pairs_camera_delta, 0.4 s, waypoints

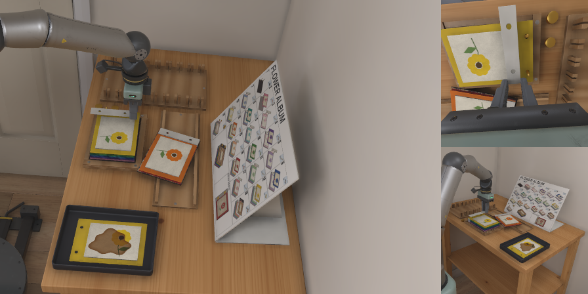R -245 -100 1465, -13 68 72, -3 -73 69, 23. Camera 1093, 13 -68 -72

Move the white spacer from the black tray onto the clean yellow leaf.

position x=+3 y=-4 z=+4 rotation rx=+0.5 ry=+0.2 rz=+0.2 grip=-9
